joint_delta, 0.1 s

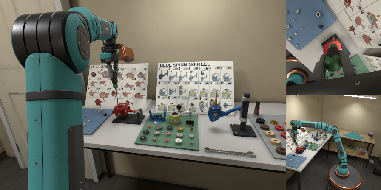R joints -17 17 73 0 89 129, 799 226 237, 0 0 -100, 93 -38 0, 31. Base. Camera -18 -216 430, 89 31 -33, 31 -95 -7

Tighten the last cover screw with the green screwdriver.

R499498503496496162469 B500500500
